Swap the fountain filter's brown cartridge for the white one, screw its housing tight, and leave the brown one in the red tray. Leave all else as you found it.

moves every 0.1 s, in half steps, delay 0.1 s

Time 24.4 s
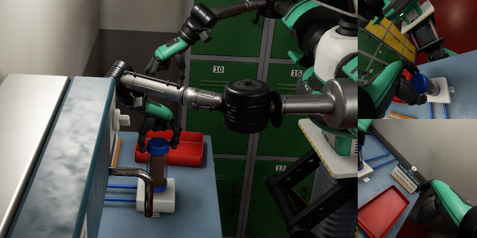C528 R500666624500600500402500479062t515508624i524586626m506585625r490540566l479539560e585620690 L498678550500600500409500458066t515494624i524413626m506413625r490460566l478461559e543623501

L500500500500492500500t500488500i500511500m500512500
L500500500500472500500t500488500m500512500
L500500500500448500500t500501500i500511500m500512500
L501500498499420502500t501492499i499503499m500504498e521498408
L499500497499400502500t502473495i499510498m499512496r500500498l501500498
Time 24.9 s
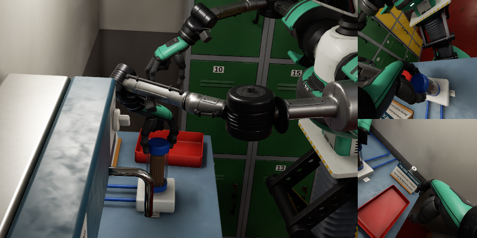C528 R501666624500600500402500479062t515508624i524586626m506585625r490540566l479539560e585620690 L498678551500600499424500435053t515490624i524422626m507422626r490460566l478461559e544624495

L499500497502390501500t504455487i498517496m499518493r500500497e542488388
L501498498502390501500t505453485i498522496m499522493l501500497
L501498498502392501500t505453484i497524495m499525492r500500497e545466418
L500498500501394503500r500500497l500500498e539442441
L500498500501406503500l500500498
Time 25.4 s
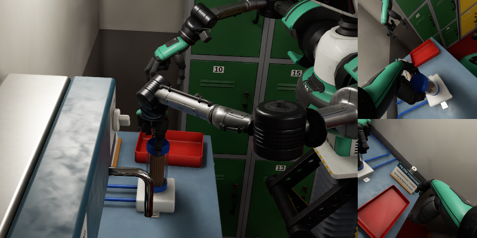C528 R501666624500600500402500479062t515508624i524586626m506585625r490540566l479539560e585620690 L498678551500600499523499403049t515486624i524421625m506421625r490460562l479461556e556616467

L500498500502422501500i498524494r500500497l500500498e518428489
L500498500502430501500
L503500499500430500500r500499497l500499498e504458508
L504500499500430500500e497500501
Re500502500 L502500501500428500500e490524503
